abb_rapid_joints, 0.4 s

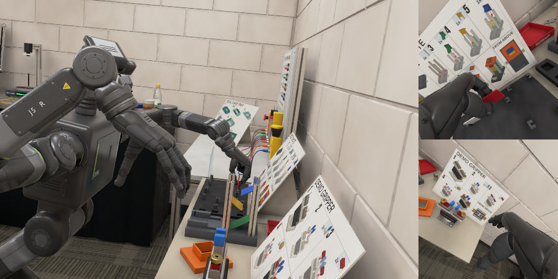R joints 41 95 12 109 98 -96 20, 361 -448 297, 0 0 -100, 100 0 0, 96, tips 15 -12 123, 21 106 124, 4 106 125, -13 107 122, -28 104 102. L joints 108 69 -98 111 68 -62 47, 525 319 78, 0 -1 -100, -100 2 0, 0, tips 15 -37 123, 24 -51 125, 6 -50 125, -10 -42 56, -22 -42 51. Torso joints 204. Base. Camera 511 -1090 524, -8 98 -20, 99 10 10
T_ROB_R: MoveAbsJ [40.8,95.4,12.0,109.2,97.8,-95.9,20.4], vmax, fine, tool0;
T_ROB_R: g_MoveTo 96.0;
T_ROB_R: Set_thumb [14.9,-12.0,123.1];
T_ROB_R: Set_index [21.1,105.6,124.2];
T_ROB_R: Set_middle [3.9,106.3,125.3];
T_ROB_R: Set_ring [-12.6,106.7,121.6];
T_ROB_R: Set_little [-28.2,104.3,102.2];
T_ROB_L: MoveAbsJ [108.0,69.3,-98.5,110.9,68.2,-62.2,46.6], vmax, fine, tool0;
T_ROB_L: g_MoveTo 0.0;
T_ROB_L: Set_thumb [15.2,-36.8,123.4];
T_ROB_L: Set_index [23.7,-51.1,125.1];
T_ROB_L: Set_middle [5.5,-50.2,124.5];
T_ROB_L: Set_ring [-10.3,-42.0,56.2];
T_ROB_L: Set_little [-21.9,-41.8,50.7];
Set_torso [203.5];
Set_base [0.0,0.0,0.0];

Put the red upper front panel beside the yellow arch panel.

T_ROB_R: MoveAbsJ [40.9,95.2,11.9,109.3,97.6,-96.0,20.4], vmax, fine, tool0;
T_ROB_L: MoveAbsJ [113.9,60.0,-94.4,114.2,70.9,-73.3,56.3], vmax, fine, tool0;
T_ROB_L: Set_thumb [15.9,-44.8,120.8];
T_ROB_L: Set_index [22.7,-47.1,123.1];
T_ROB_L: Set_middle [5.7,-45.7,122.1];
T_ROB_L: Set_ring [-10.6,-42.3,55.8];
T_ROB_L: Set_little [-21.6,-41.8,50.6];
